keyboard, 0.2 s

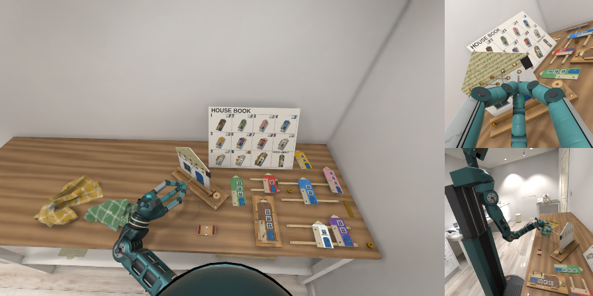R -148 585 365, 69 12 72, 29 86 -42, 0, tips 0 -9 153, 6 4 152, -7 4 151. Base. Camera 755, 0 72 69, 100 0 0

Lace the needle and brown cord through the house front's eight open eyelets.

-
